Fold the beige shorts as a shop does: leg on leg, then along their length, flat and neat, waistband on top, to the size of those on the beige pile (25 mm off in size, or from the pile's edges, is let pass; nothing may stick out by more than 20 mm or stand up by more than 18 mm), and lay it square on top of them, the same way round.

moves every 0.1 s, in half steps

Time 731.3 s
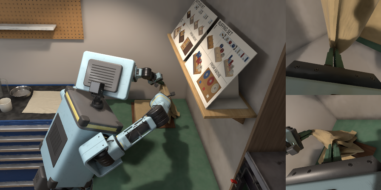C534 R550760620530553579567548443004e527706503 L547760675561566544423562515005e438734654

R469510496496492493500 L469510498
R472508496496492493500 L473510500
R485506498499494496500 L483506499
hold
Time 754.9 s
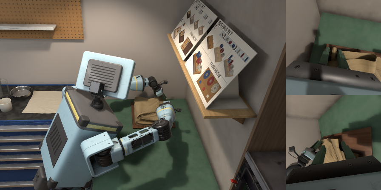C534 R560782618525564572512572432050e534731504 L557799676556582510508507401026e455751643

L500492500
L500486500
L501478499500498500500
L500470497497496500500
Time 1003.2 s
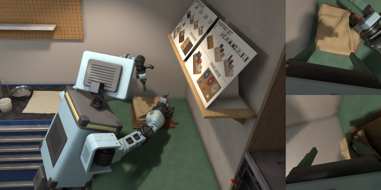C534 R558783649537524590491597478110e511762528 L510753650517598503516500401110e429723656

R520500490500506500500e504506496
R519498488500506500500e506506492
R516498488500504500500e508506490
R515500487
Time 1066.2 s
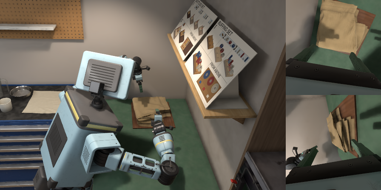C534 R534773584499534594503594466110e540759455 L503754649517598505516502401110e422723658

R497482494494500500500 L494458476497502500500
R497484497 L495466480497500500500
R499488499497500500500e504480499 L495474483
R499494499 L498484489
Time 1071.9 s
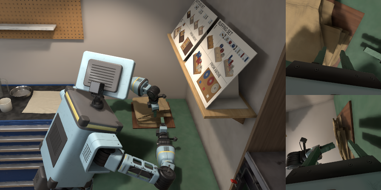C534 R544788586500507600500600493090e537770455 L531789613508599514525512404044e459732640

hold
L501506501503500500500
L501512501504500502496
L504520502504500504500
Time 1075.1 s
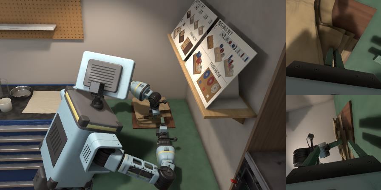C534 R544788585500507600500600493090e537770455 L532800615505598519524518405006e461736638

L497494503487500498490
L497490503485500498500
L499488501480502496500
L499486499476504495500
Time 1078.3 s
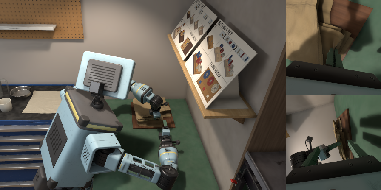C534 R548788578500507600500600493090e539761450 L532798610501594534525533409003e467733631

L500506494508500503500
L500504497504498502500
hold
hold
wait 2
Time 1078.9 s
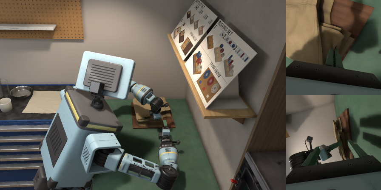C534 R548788578500507600500600493090e539761450 L532798609500593537525536410003e469733629

L502502496494502500500
L502502493492502500500
L500500492489500497500
L501500489486500496500
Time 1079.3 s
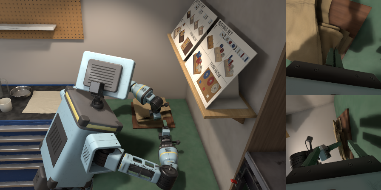C534 R548788578500507600500600493090e539761450 L533798608501595532525531408003e468734630

L501500489486502496500
L502500490486502496500
L503502492487502498500
L502502493490500498519
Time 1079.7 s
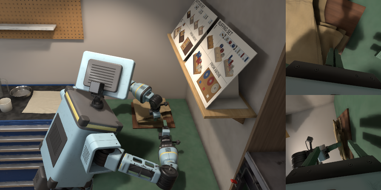C534 R548788578500507600500600493090e539761450 L533798607504597523524522405003e466735633

hold
hold
hold
L500498500497502500500
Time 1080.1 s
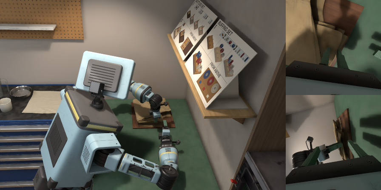C534 R548788578500507600500600493090e539761450 L533799606504598521525519405022e465735633

L500496494487502498500
L499492487479502495500e482498519
L499486487479502495500e484500518
L498478491483502496500e481498517
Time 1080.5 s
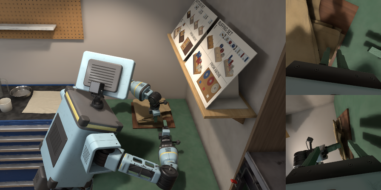C534 R548788578500507600500600493090e539761450 L533797604507599509524507403022e463735636

Re499502499 L496474498487502498500
L494470503493502498500
L491470508497502497500
L489466512499504496500
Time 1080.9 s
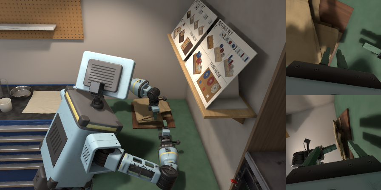C534 R548788578500507600500600493090e539762450 L532790604510599503522500403022e459734640

L489468515500504497500
L488468516502504496500
L488470516502504496500
L486472518
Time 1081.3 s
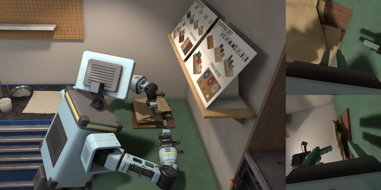C534 R548788578500507600500600493090e539762450 L529783608513599503519500402022e455731643

L486476518500502497500
L488478519502504496500
L489480518502504496500e481486512
L488482516500502497500e481484512
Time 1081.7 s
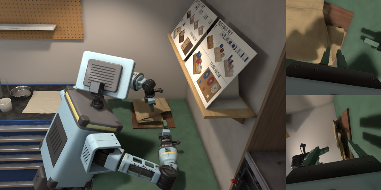C534 R548788578500507600500600493090e539762450 L526778612516599503517500401022e450729646

L488484514500502497500
L491488514
hold
L499500501500500500500
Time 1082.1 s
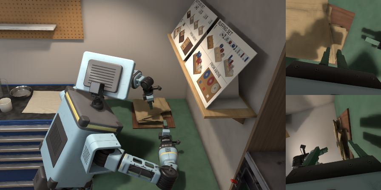C534 R548787578500507600500600493090e539762450 L525776614517598503516500401022e447727648

L500500500
hold
L499498501500500500540
L495490507500500500540
L489480515500500500540
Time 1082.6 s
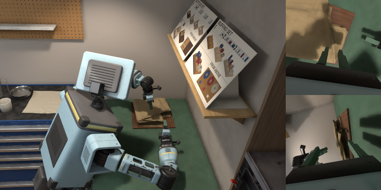C534 R548788578500507600500600493090e539762450 L524775615517598503516500401037e447727648

L483470520500500500540
L479462524500500500540
L476456530500500500540
L474454534500500500530
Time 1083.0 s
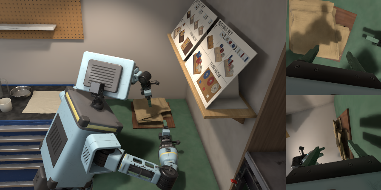C534 R548788578500507600500600493090e539762450 L520767620518598503516500401095e442724650

L471452537
L467452541
L467456544
L467458547e461480511
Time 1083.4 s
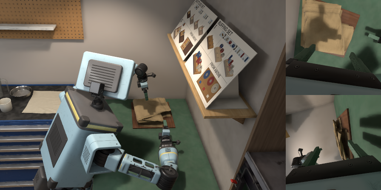C534 R548788578500507600500600493090e539762450 L513757629518598502516500401110e434722654

L467464547e461484511
L468466545
L470472541
L473474538
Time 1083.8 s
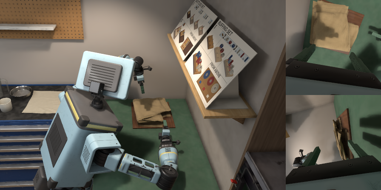C534 R548788578500507600500600493090e539762450 L506749639518598502516499401110e426719656

L477478531
L483484523501500501500
L491492514
hold
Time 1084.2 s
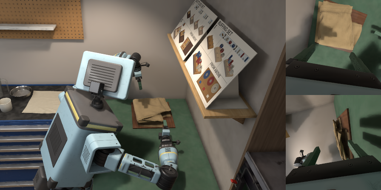C534 R548788578500507600500600493090e539762450 L502746644518598503515500401110e423719657

hold
hold
L501506489500500500480
L502512479500500500462
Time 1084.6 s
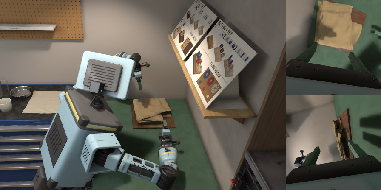C534 R548788578500507600500600493090e539762450 L502746642517598503516500401096e423719657

L501518472
L500520467503498500465
L502524463
L503528459503500500476
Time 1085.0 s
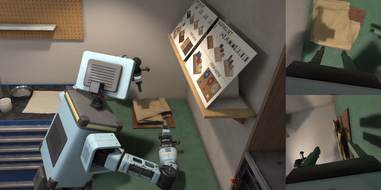C534 R548788578500507600500600493090e539762450 L503751635517598505516502401047e424720657

L504530456e509500498
L501534453503500500478
L501536450
L502540449503500500478
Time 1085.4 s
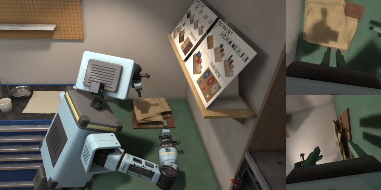C534 R548787578500507600500600493090e539762450 L503759625517598507517504401011e427721656

L504542451503500500500
L502544449503500500500
L501544450503498500500
L499546452503500500500
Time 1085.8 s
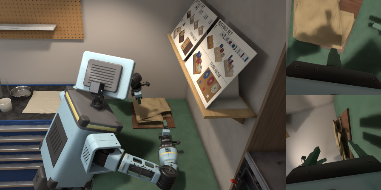C534 R548788578500507600500600493090e539762450 L504768614517598510517507402000e433723654

L501546456503500500500e532508487
L502548458504500502500e530506489
L502546460
L500546462503500500500
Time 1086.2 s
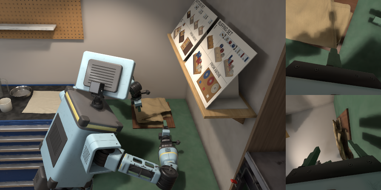C534 R548788578500507600500600493090e539762450 L504779605516598513517510402000e440726652

L500542465503500500500
L500540470503500500500
L500538473503498500500
L500532476
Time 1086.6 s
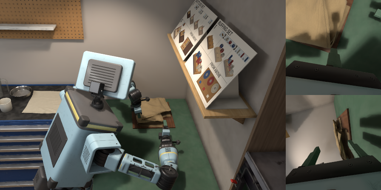C534 R548788578500507600500600493090e539762450 L504787598515598516518513402000e446729649

L499528482501500501500
L501522486
L500512492501500499500
hold
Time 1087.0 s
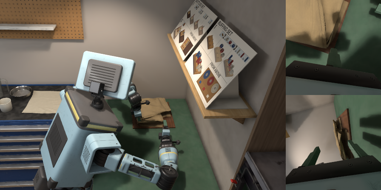C534 R548788578500507600500600493090e539762450 L504791596515597517518514403000e449731647

L500500500500500500500
hold
L500502500
L500508500
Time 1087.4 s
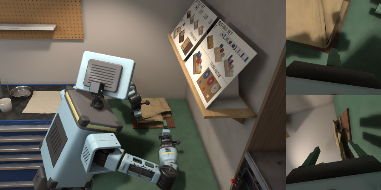C534 R548788578500507600500600493090e539762450 L504792596515597516518514403000e449732647

L500512500e501498499
L501518501
L501520501500500503500
L501524501
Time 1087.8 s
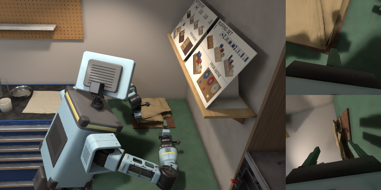C534 R548788578500507600500600493090e539762450 L504796596514598517518514403000e450732647

L501524501
L500524503500500503500
L500522506498500504500
L500516508
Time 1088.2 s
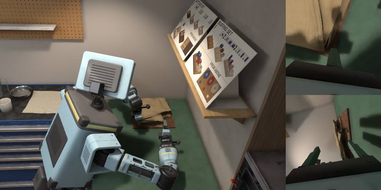C534 R548788578500507600500600493090e539762450 L504801597512598516518514403000e450735647

L499508511
L498502510
L498500507
L500500506
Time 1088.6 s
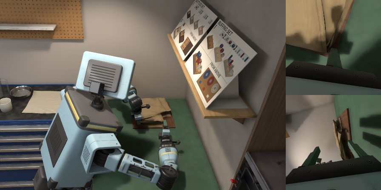C534 R548788578500507600500600493090e539762450 L504801599512598516518514403000e449736648

L498500507
L497500508
L497500508
L497500508
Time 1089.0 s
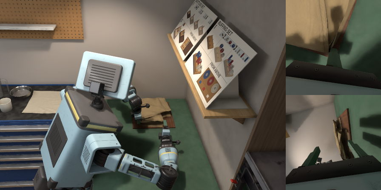C534 R548788578500507600500600493090e539762450 L503801600512598516518513403000e447736649

L497500508
L498500507
L500500506
hold
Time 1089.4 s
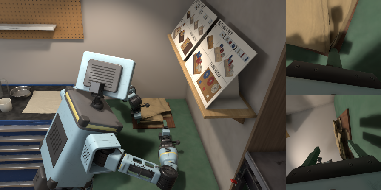C534 R548788578500507600500600493090e539762450 L503801602512598516518513403000e446736650

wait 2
L500500503
L498500504
L498500507
L498500507
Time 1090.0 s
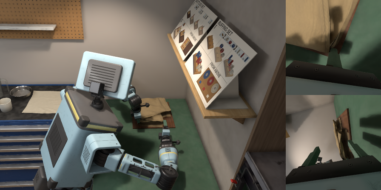C534 R548788578500507600500600493090e539762450 L503801602512598516518514403000e445736650

L500498508
L500498508
L498500507
L498500504
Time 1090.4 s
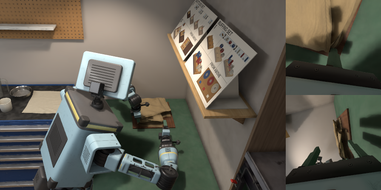C534 R548788578500507600500600493090e539762450 L502801604512598516518513403000e444736651

L498500504
L500500503
hold
hold
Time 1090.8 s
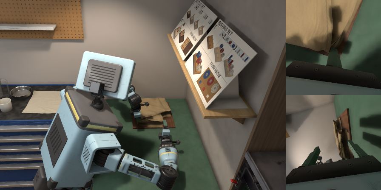C534 R548788578500507600500600493090e539762450 L502801604512598516518513403000e444736651

L502500490
L502500482
L505500476
L506500473e523494484
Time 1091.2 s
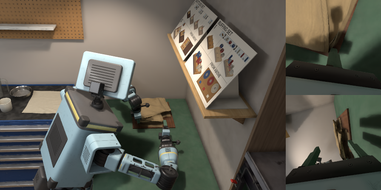C534 R548788578500507600500600493090e539762450 L503801601512598516518514403000e446736649

L505500476
L507496480
L505486485499500499500
L506472489497502497500
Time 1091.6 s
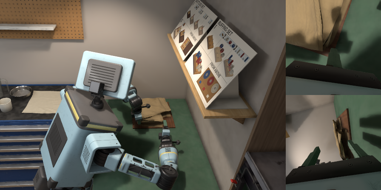C534 R548788578500507600500600493090e539762450 L504799596513598515518513402000e450735647

L507468496496502496500
L510470502496500496500
L508472506496500498500
L508474509496500498500
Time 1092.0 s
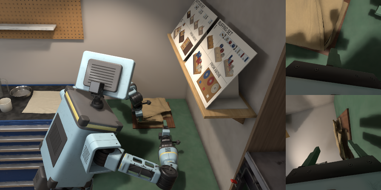C534 R548788578500507600500600493090e539762450 L506792597515598512517510402000e448733648

L511476512
L509478513499500499500
L508482515499502499500
L506486513497502500500
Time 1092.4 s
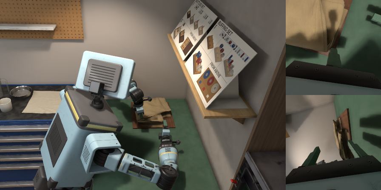C534 R548788578500507600500600493090e539762450 L508788600516598510517508402000e446731649

L502492509497500500500
hold
hold
hold
L499500511
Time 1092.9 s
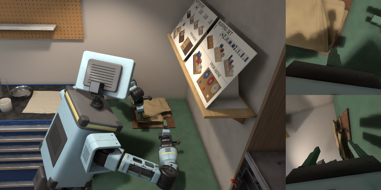C534 R548788578500507600500600493090e539762450 L508787601516598510517507402000e445731650

L497498524
L496496534e475496514
L494494538e470494514
Re499496499 L494494544e467498517
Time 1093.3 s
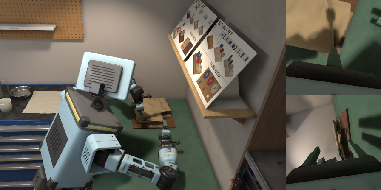C534 R548788578500508600500600492090e539762450 L507786607516598509517507402000e441731652

L495492551499500499500e465500515
L490504555e458506519
Re500498500 L494492559497500500500
L491496562
